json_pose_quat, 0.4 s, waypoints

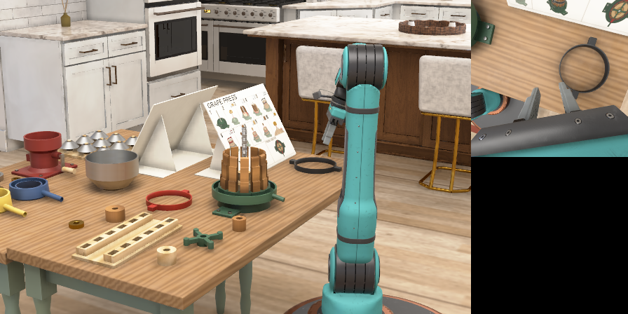R 274 -457 136, 30 12 -95, 34 -94 -1, 38. Camera -358 1987 798, 35 -89 -28, -93 -37 0
{"arm": {"position": [0.274, -0.457, 0.136], "rotation": [0.033, -0.972, -0.171, -0.159], "gripper": 0.038}}

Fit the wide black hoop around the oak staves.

{"arm": {"position": [0.245, -0.528, 0.081], "rotation": [-0.011, -0.983, 0.059, -0.173]}}
